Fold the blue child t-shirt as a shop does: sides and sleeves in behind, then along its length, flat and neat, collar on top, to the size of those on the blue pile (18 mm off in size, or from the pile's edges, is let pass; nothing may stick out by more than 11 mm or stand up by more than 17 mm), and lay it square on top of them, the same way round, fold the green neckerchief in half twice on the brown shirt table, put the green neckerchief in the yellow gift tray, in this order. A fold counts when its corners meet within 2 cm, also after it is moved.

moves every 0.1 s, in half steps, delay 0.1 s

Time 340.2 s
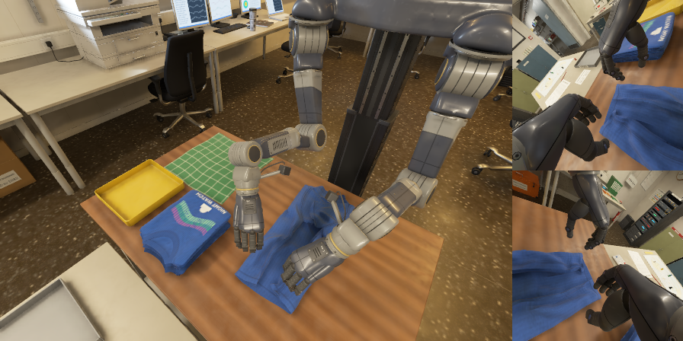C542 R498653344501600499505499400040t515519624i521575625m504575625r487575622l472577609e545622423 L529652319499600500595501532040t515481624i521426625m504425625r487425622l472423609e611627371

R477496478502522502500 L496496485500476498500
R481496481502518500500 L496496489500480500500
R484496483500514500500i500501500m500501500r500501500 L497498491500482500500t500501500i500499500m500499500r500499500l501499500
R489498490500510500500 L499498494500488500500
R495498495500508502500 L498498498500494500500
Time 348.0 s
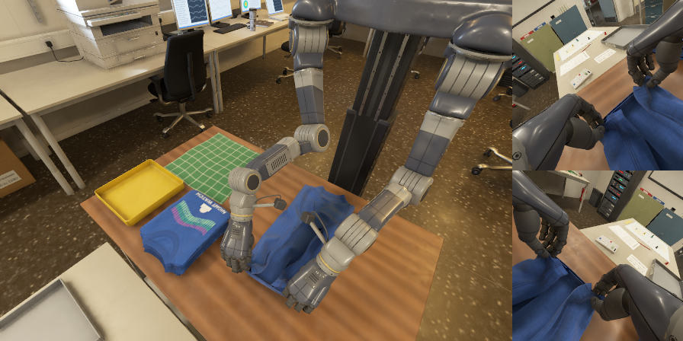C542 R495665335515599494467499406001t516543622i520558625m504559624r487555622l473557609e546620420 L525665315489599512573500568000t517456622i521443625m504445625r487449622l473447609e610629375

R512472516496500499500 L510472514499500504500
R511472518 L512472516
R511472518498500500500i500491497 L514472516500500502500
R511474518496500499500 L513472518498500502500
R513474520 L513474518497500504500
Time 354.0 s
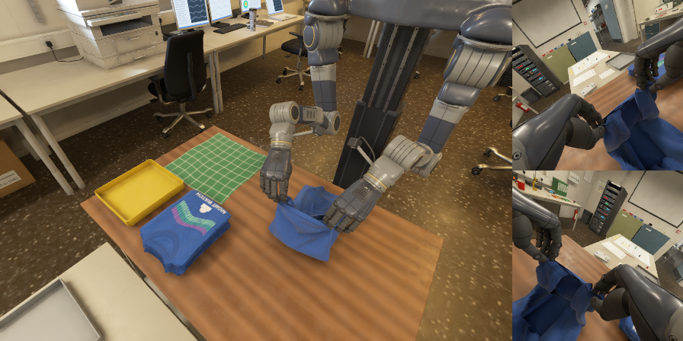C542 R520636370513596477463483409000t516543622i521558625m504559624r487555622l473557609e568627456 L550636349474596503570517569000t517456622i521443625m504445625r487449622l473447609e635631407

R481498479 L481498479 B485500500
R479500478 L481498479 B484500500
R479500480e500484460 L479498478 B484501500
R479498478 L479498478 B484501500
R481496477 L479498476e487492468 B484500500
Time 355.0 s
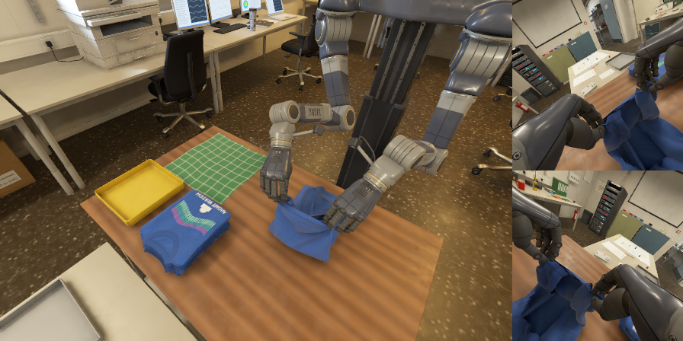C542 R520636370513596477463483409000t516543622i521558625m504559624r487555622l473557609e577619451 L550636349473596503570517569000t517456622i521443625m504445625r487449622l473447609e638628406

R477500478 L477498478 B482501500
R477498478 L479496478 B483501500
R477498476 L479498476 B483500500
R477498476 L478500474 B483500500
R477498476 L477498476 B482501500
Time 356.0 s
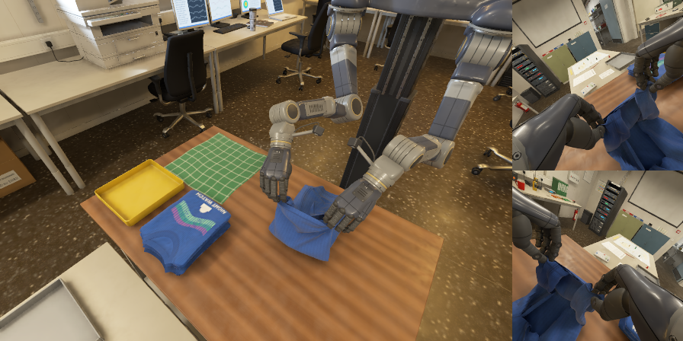C542 R520636370513596477463483409000t516543622i521558625m504559624r487555622l473557609e580611452 L550636349474596503570517569000t517456622i521443625m504445625r487449622l473447609e641623407

R479498478 L479500478 B483501501
R481498479 L481498479 B484501500
R481498479 L481496479 B484501500
R479498478 L479498478 B484500500
R479498480 L479498478 B484500500
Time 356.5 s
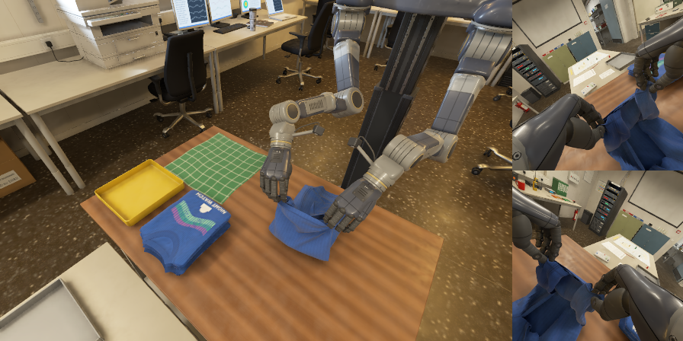C542 R520636370513596477463483409000t516543622i521558625m504559624r487555622l473557609e579605454 L550636349474596503570517569000t517456622i521443625m504445625r487449622l473447609e642617409

R480498483 L481498481 B485501500
R481498481 L483498481 B486501500
R483498481 L483498481 B486500500
R483498481 L483498481 B486500500
R482498485 L482498483 B486501500
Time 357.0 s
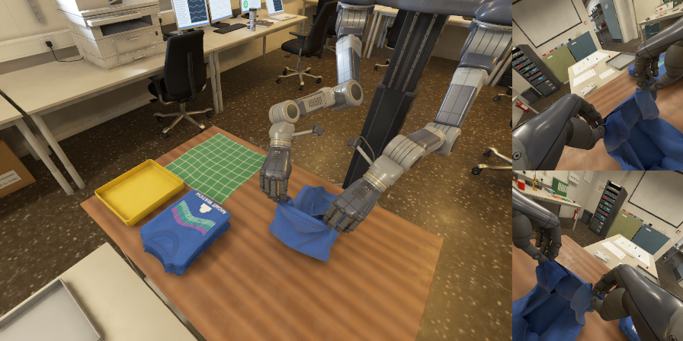C542 R520636370513596477463483408000t516543622i521558625m504559624r487555622l473557609e578600457 L550636350474596503570517569000t517456622i521443625m504445625r487449622l473447609e643612411

R484496485 L484498485 B487501500
R486498484 L486496484 B488500500
R486498484 L486498484 B488500500
R486498486 L484498485 B488500500
R486498488 L486498488 B489501500
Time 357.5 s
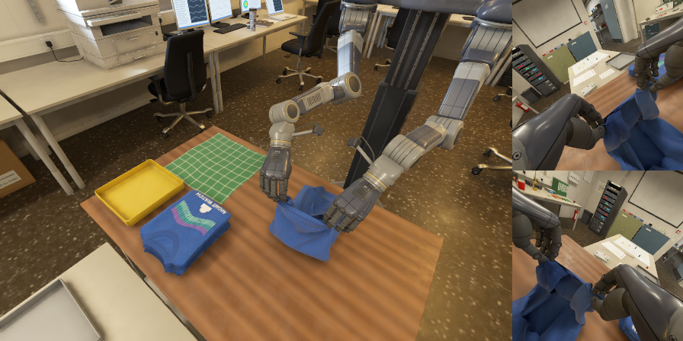C542 R520636370513596477463483409000t516543622i521558625m504559624r487555622l473557609e576594461 L550636350474596503570517569000t517456622i521443625m504445625r487449622l473447609e643607413

R488496488 L488498488 B490501501
R490498488 L490498486 B490500500
R490498488 L490498488 B491500500
R489498492 L489496490 B492500500
R491496493 L491498491 B492500500
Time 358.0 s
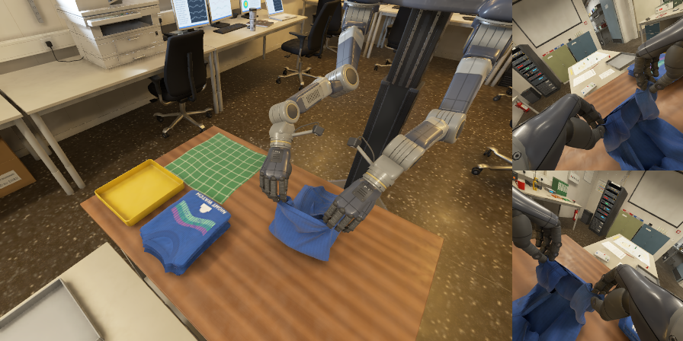C542 R520636370513596476464483409000t516543622i521558625m504559624r487555622l473557609e573589464 L550636350474596503570517569000t517456622i521443625m504445625r487449622l473447609e643602414

R493498493 L493500491 B492500500
R493496493 L493496495 B493501500
R495498495 L495496495 B494501500
R497498495 L495498495 B495500500
R496498497 L495498495 B495500500
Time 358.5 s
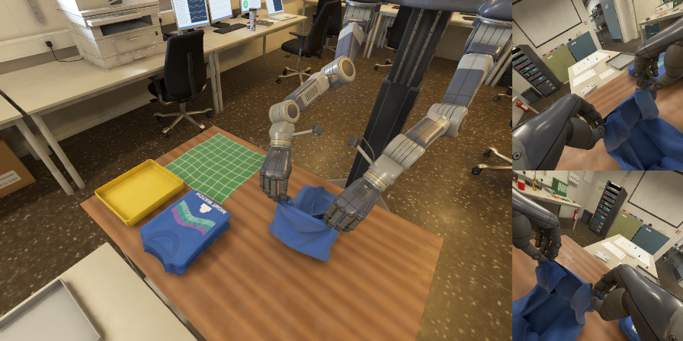C542 R520636370513596477464483408000t516543622i521558625m504559624r487555622l473557609e569584467 L550636350473596503570517569000t517456622i521443625m504445625r487449622l473447609e643599416

R496496499 L496498497 B496500500
R498498502 L498498498 B497500500
R500496500 L498496498 B498500500
B498500500
hold
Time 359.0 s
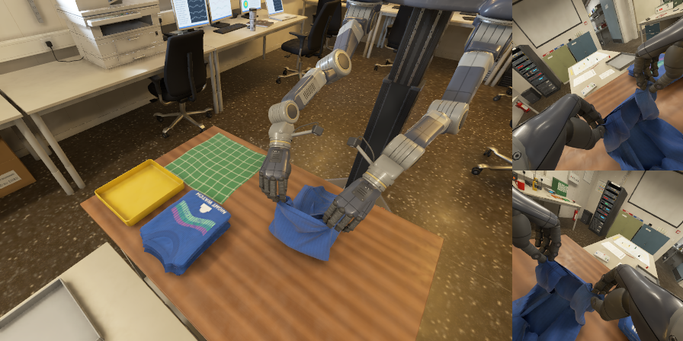C542 R519636370513596476463483409000t516543622i521558625m504559624r487555622l473557609e566580468 L550636350474596503570517569000t517456622i521443625m504445625r487449622l473447609e642596416

L502498502
hold
hold
hold
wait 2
R505496507e500508498 Le496502497
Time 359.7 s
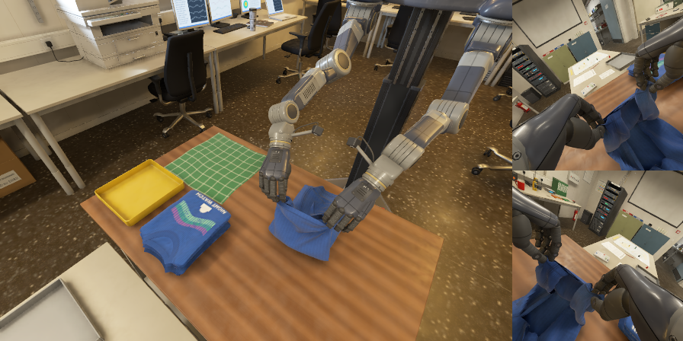C542 R519636370513596476463483409000t516543622i521558625m504559624r487555622l473557609e566580469 L550636350474596503570517569000t517456622i521443625m504445625r487449622l473447609e642596416

Re507518497 L504496503e497508495
R505496505e507522495 Le497514495
R503494505e505522495 L502494502e495516495
Re505526495 Le495518493
Re503526494 Le495520493
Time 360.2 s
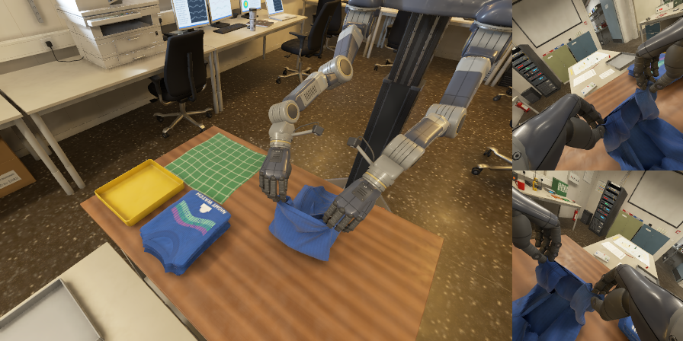C542 R520636370513596476463483409000t516543622i521558625m504559624r487555622l473557609e570587467 L550636350473596503570517569000t517456622i521443625m504445625r487449622l473447609e642602415

Re501526496 Le495522493
Re501526496 Le493522493
Re499524496 Le493522493
Re497522495 Le493522493
Re497522495 Le493522493
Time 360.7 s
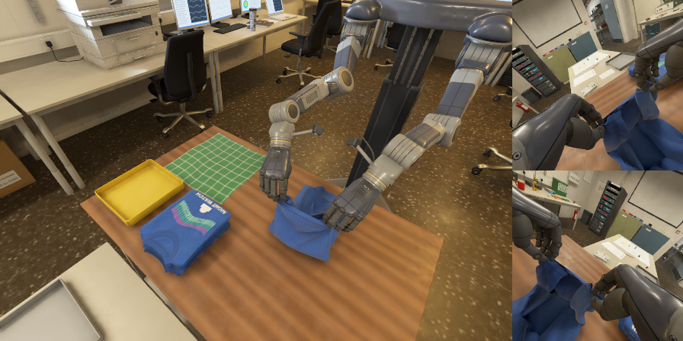C542 R520636370513596476463482409000t516543622i521558625m504559624r487555622l473557609e572596465 L550636350473596503570517569000t517456622i521443625m504445625r487449622l473447609e642609414

Re497522495 Le493522493
Re494522497 L502498502e493520493
Re492518497 Le493518493
Re492514499 Le493514493
Re492510499 Le495510495
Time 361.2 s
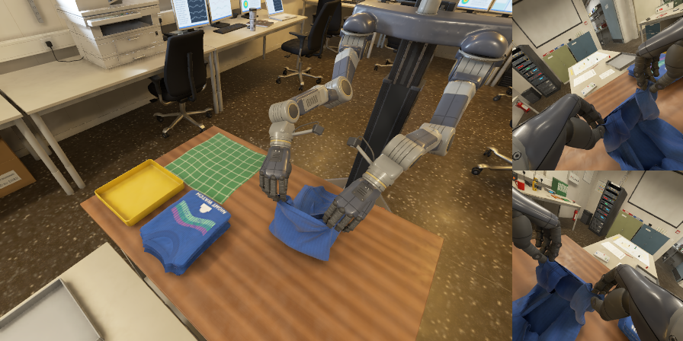C542 R520636370513596476463483409000t516543622i521558625m504559624r487555622l473557609e572603464 L550636350474596503570517569000t517456622i521443625m504445625r487449622l473447609e640616412

R503500505e494506499 Le494506497
Re494504499 L501500504
hold
hold
hold
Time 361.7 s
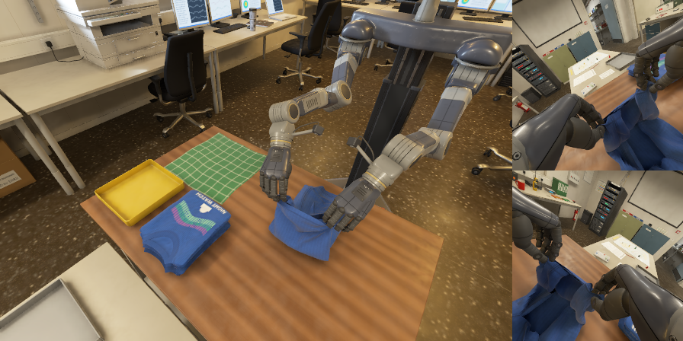C542 R520636370513596476464483409000t516543622i521558625m504559624r487555622l473557609e572604464 L550636350474596503570517569000t517456622i521443625m504445625r487449622l473447609e640618412

hold
hold
hold
R505500505 L507500505
R509500509498500502500 L511502508498502502500
R514500514494500501500 L514504514497502506500
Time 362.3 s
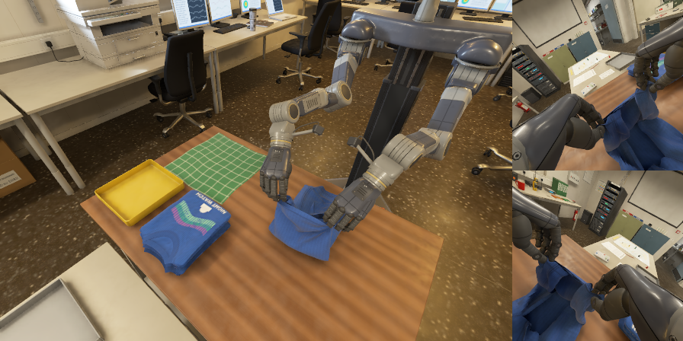C542 R520636371513596476464482409000t516543622i521558625m504559624r487555622l473557609e574606463 L551636350473596502570518569000t517456622i521443625m504445625r487449622l473447609e641620412

R517504521494500501500 L517504521497500506500
R518506525491500503500 L521504524495500507500
R520506529489500502500 L522506528494500509500
R523508532489502502500 L523508532494500509500
R525508534489502502500 L525508532493500509500
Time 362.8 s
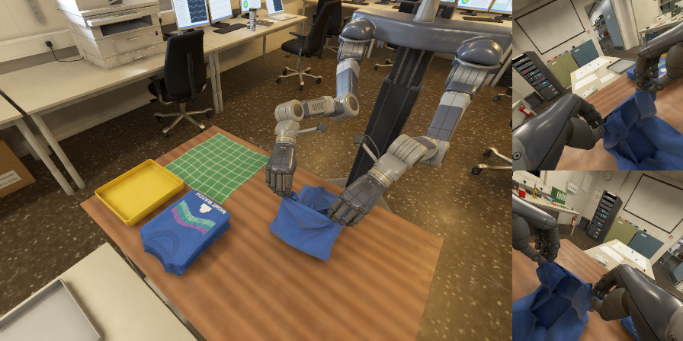C542 R525638377511594467463473411000t516543622i521558625m504559624r487555622l473557609e584619465 L555638357466594498569527568000t517456622i521442625m504445625r487449622l473447609e647632417

R525508534489500502500 L525508532493500509500
R523508534489500502500 L525508532494500509500
R521510532489500502500 L522510530494500509500
R520510529489500502500 L520510527494500509500
R518510525489500502500 L518510525495500507500
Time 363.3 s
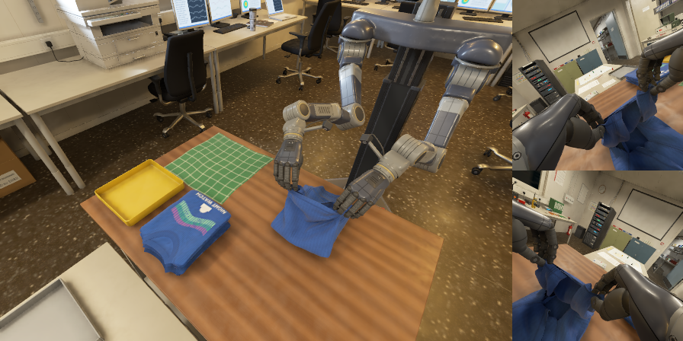C542 R531640385508590458464463414000t516543622i521558625m504559624r487555622l473557609e594631470 L561640364458590492566537566000t517456622i521442625m504445625r487449622l473447609e655644425

R518512525489500502500 L518512525495500507500
R516514525491500503500 L518514525494500509500
R516514525491500503500 L519516523494500509500
R517516523490500500500 L517516523495500507500
R517518523490498500500e521526522 L517516523495502507500
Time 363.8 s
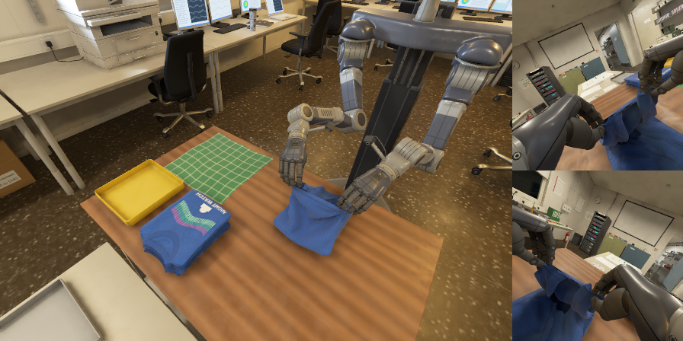C542 R535644391506586450464455418000t516543622i521558625m504559624r487555622l473557609e600639477 L566644370451586487562545564000t517456622i521442625m504445625r487449622l473447609e662652433

R515518523490498500500 L517518523495502507500
R517518523491500503500 L517520523495500507500
R517520523491500503500 L515518521494500509500
R515520523492500501500 L515518521494502509500
R515518521492500501500 L515518521495502507500
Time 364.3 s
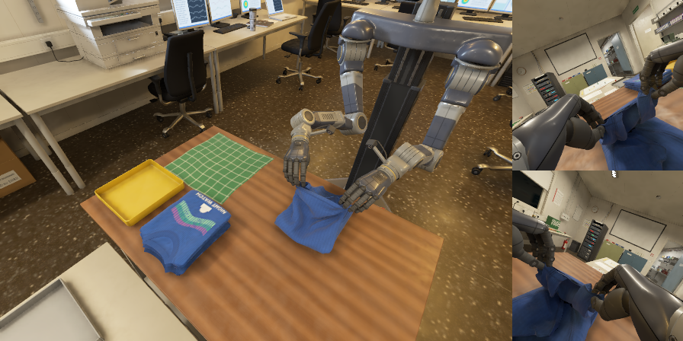C542 R539649397505582442465447422000t516543622i521558625m504559624r487555622l473557609e605647485 L569649376444581483559553560000t517456622i521442625m504445625r487449622l473447609e669658442

R515518519492500501500 L515520521497500506500
R513520520491498503500 L515520519497500508500
R513520520491498503500 L515520519495500507500
R515522521492500501500 L515522521495500507500
R515522521492500501500 L515522521495500507500
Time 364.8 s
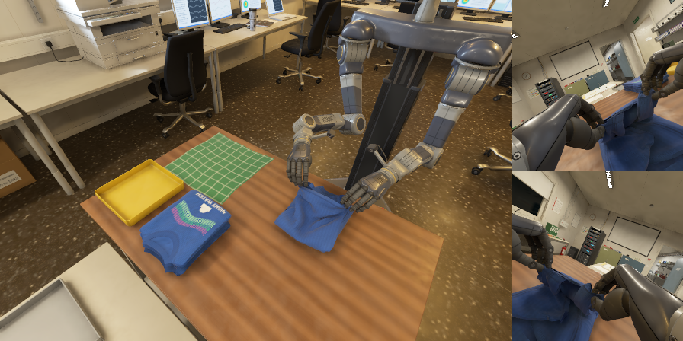C542 R543655401504577436467441427000t516543622i521558625m504559624r487555622l473557609e608653495 L573655381439577480556559558000t517456622i521442625m504445625r487449622l473447609e675661451

R515522521491500503500 L515522519495500507500
R513522518491500503500 L513522518497500508500
R514520516492500501500e509512530 L512520516497500506500
R510518514494500501500 L510516514497502504500
R509512509 L509512509497502504500
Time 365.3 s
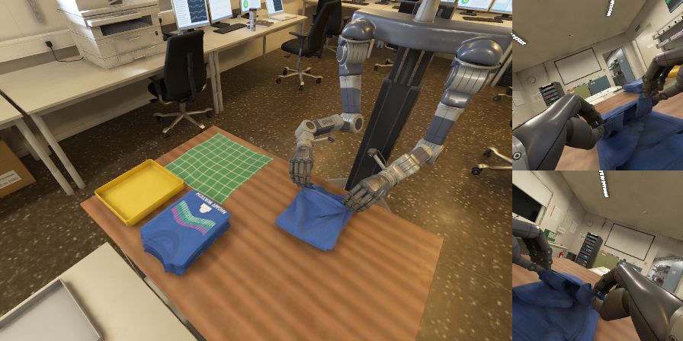C542 R546660406503572431468435431000t516544622i521558625m504559624r487555622l473557609e610658505 L576661385435572478553564555000t517456622i521442625m504445625r487449622l473447609e681663458

R505508507498500500500 L507508507
R503502505 Lt500490496
hold
hold
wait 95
R503502505 L501498504
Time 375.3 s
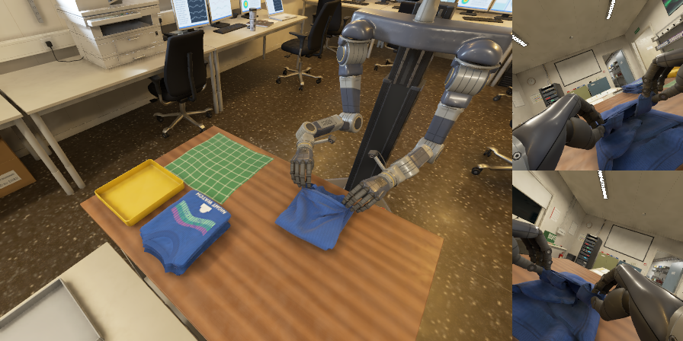C542 R547661406503571430468435432000t516544622i521558625m504559624r487555622l473557609e611658506 L577662386434572478552565555000t517456622i521442625m504445625r487449622l473447609e682663460

R505506507498500502500 L505498507498500502500
R506506511 L509502509
R508506513498500502500 L510506512498498502500
R510508514498500502500 L510508514
R512510514498500502500 L510510514498500502500
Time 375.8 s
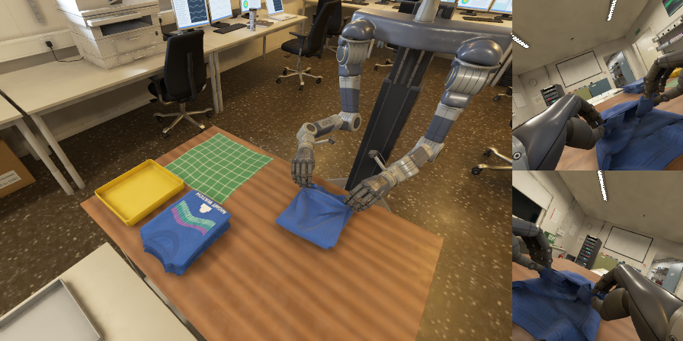C542 R548664409502570429468433433000t516544622i521558625m504559624r487555622l473557609e611660512 L579663388433571476551567554000t517456622i521442625m504445625r487449622l473447609e684663463

R510510514498500502500 L510510512
R508508513 L510508512498500502500
R506506511498500500500 L508506511
R507506509498500500500 L507506509500502502500
R507506509498500502500 L507508507500502502500
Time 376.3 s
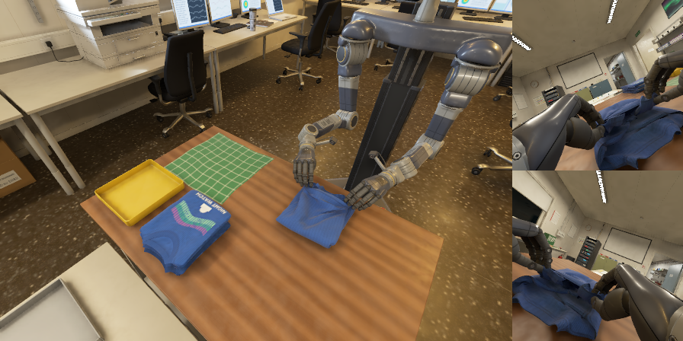C542 R550666412502569428469432434000t516544622i521558625m504559624r487555622l473557609e610661519 L581665391432569475550568553000t517456622i521442625m504445625r487449622l473447609e686663467

R507508509 L507508507498500502500
R507506509498500500500 L507506507
R507506507 L505504507
R503502505 L505502505
R503502505 L503502505
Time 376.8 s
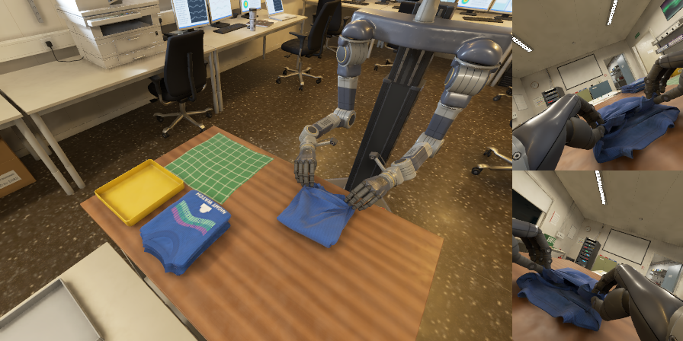C542 R551668413501568427469431435000t516544622i521559625m504559624r487555622l473557609e609662523 L582667392432568475550569552000t517456622i521442625m504445625r487449622l473447609e687663469

hold
hold
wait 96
L502498502
R504500503 L503498505
R505500507 L505500507
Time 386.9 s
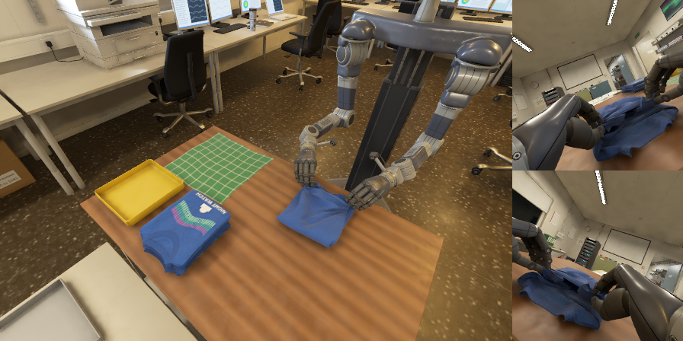C542 R552668414502568427469431435000t516544622i521559625m504559624r487555622l473557609e608662524 L582667393432568475550569552000t517456622i521442625m504445625r487449622l473447609e687663470

R507500509 L505500507
R505502509 L507500507
R505502509 L507500509
R507502507 L507500509
R507502507 L505500509
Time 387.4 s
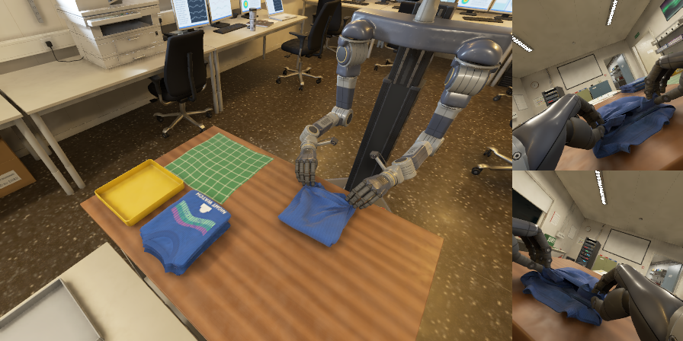C542 R553669416502568427469431435000t516544622i521559625m504559624r487555622l473557609e607663529 L584668395432568475550569552000t517456622i521442625m504445625r487449622l473447609e688662472

R505502507 L505500507
hold
Lt500491497
Rt501508497 L500498500
R500496500i500492498 Lt500495498i500507498m500501499r500498500l500498500
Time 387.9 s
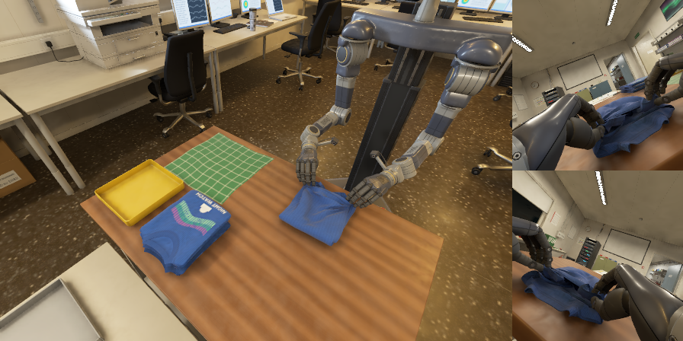C542 R553669416502568427469431435000t516544622i521558625m504559624r487555622l473557609e606663531 L584668395432568475550569552000t517456622i521442626m504445625r487449622l473447609e689662473

R500494500t501507498m500498500 L498496500t499504501i500501499m500497500r500494500l500494500
R500494500t500503499i500495498m500499500r500501500l500501500 L498494500t498510502i500498500m500495501r500492500l501494499
R500496498t500494501i499501499m500502501r500505500l500505500 Lt498511502i499497500m500495501r500492500l500492500
R500496498t500489502i499504500m500504501r500508500l500507500 L500496498t499510501i500495500m500495500r500494500l499493500
R500496500t500488502i500505501l500507500 L500496498r500496500
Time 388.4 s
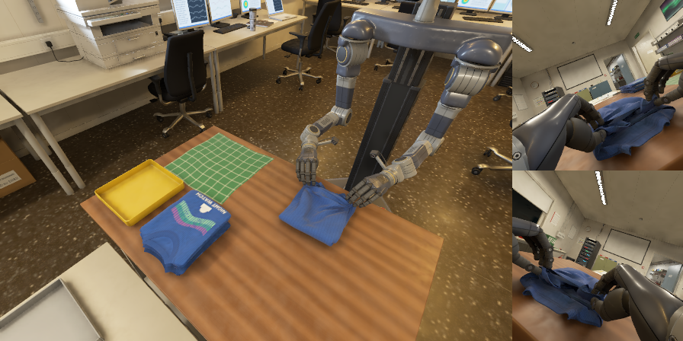C542 R553668415502568427469431435007t515538623i521559625m504560625r487559622l472561609e607663529 L583667395432568475550569552012t515467624i521440625m504439625r487439622l473437609e688662472

R500496500t500490501i500506500m500504500r500506500l500506500 L500496500t500504500i500496500m500496500r500496500l500495500
R500496500i500504500m500503500l500504500 L500494502t500503500i500496500m500496500r500496500l500496500
R502494500t500496500i500504500m500504500r500504500l500504500 L500494500t500504500i500496500m500496500r500496500l500496500
Rt500497500i500504500m500504500r500504500l500504500 L500494500t500504500i500496500m500496500r500496500l500497500
R502496500500500502500t500497500 Ll500497500
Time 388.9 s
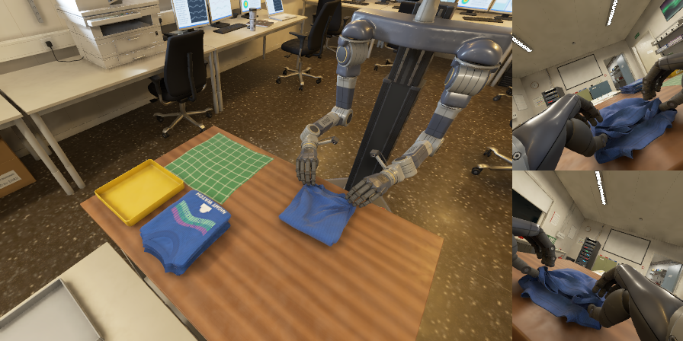C542 R553667415502568427469431435024t515527624i521566625m504566625r487567622l472569609e607663528 L583666394432568475550569552024t515473624i521433625m504433625r487433622l472431609e688663471

Rt500497500i500503500m500503500r500503500l500503500 L502496502t500503500i500497500m500497500r500497500l500497500
R503494505 L503496505
R505494507t500498500i500502500m500502500r500502500l500502500 L505496507t500502500i500498500m500498500r500498500l500498500
R508496511 L509496509
R510498514t500498500i500501500m500502500r500501500l500502500 L512496512t500502500i500499500m500499500r500499500
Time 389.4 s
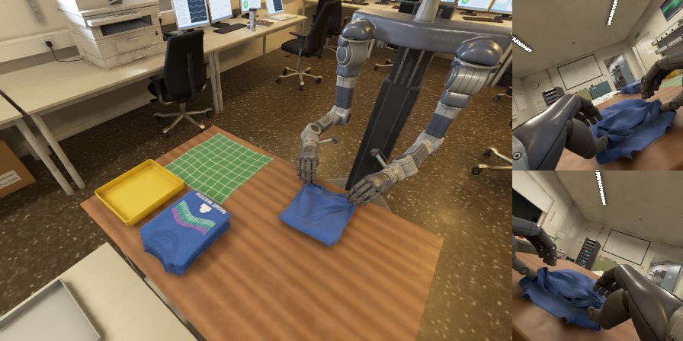C542 R554666416501568427469431435030t515524624i521570625m504570625r487570622l472572609e606663530 L584665395432568475550569552031t514476624i521430625m504430625r487430622l472428609e688662472

R512498516i500501500l500501500 L514496514l500499500
R510496516i500501500r500501500l500501500 L512496514i500499500m500499500r500499500
R508494513 L511496510
R504494511t500499500i500501500l500501500 L509496507l500499500
R501492506 L506492503
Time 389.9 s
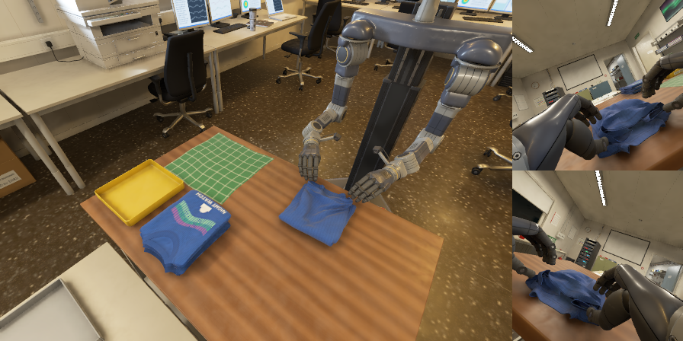C542 R556666420501568427469431435033t515523624i521571625m504571625r487572622l472574609e602663539 L587664398432568475550569552033t514477624i521429625m504429625r487428622l472427609e690662476

R499488504502500498500r500501500 L502490500502500498500t501501500i500499500m500499500r500499500
R498484502505500497500 L502484498503502496500
R495480503507502497500 L503480496503502494500
R493476503511502498500 L503478494505500493500
R493472503512502498500t500499500m500501500l500501500 L505476495507500491500l500499500
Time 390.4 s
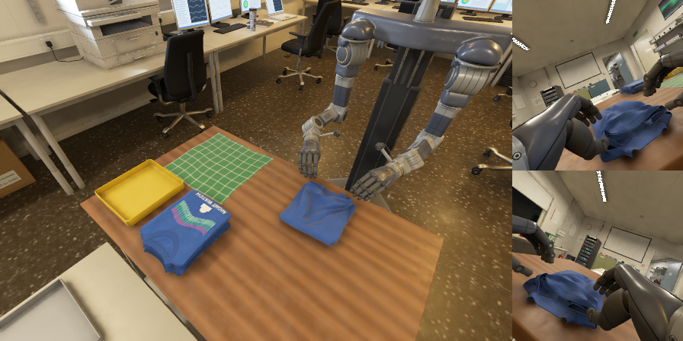C542 R554661420502572431467435432034t515522624i521572625m504571625r487573622l472574609e605663534 L587660397434572477553565554035t515478624i521428625m504428625r487427622l472426609e689662474

R493472503512502498500 L505472493508500489500
R491472503513502496500e527494433 L503474492508500487500
R491472503513502496500e528490425 L503474492508500487500
R494472501513502496500e521486428 L503474492508500489500
R492474501513502496500e512484435 L503478492508500489500
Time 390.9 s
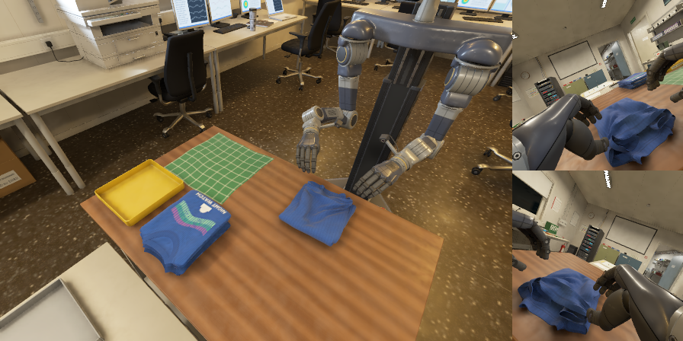C542 R552654421503580440464445425035t515521624i521572625m504572625r487573622l472575609e611661517 L589654395443580483559555559035t515478624i521428625m504428625r487427622l472425609e685663465

R492478501513500496500 L501480492506500489500
R490482498512500498500 L500482490506500489500
R487484494512502498500 L496482487506500489500
R484484487512502498500 L493484481508500489500e481492442
R480482485513502496500 L490484476508502489500
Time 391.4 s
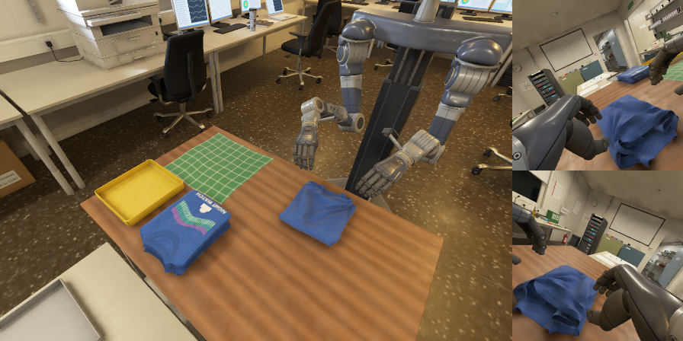C542 R549650420505586450461455419036t515521624i521572625m504572625r487573622l472575609e612656501 L588650392451587489564544563035t515478624i521428625m504428625r487427622l472425609e680662453

R477484480515500496500 L486484472506502489500
R473484476514500498500 L480484471506502487500
R472484473514500498500 L479484466506500487500
R470484471514502498500 L479484464506500487500
R468484471514502498500 L477484464506500487500
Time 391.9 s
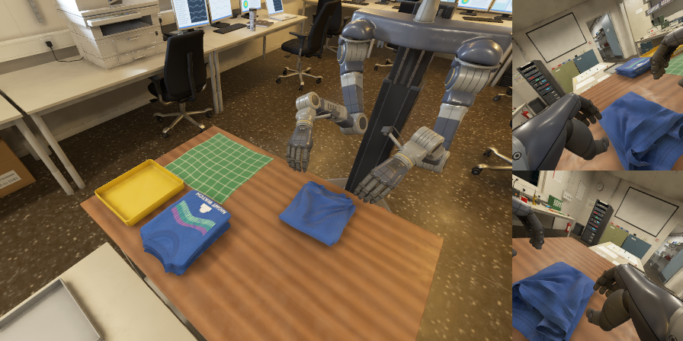C542 R541646413507592463460468414036t515521624i521572625m504572625r487573622l472575609e605646484 L584646382462593495570532564035t515478624i521428625m504428625r487427622l472425609e672656435

R468484471514500498500 L478484462506500487500
R470486471512500498500 L478486462506500489500
R470488471512500498500e472458461 L477486466506502489500
R474488474511500498500 L478488470506502491500
R477488476508500499500 L482490471504500490500
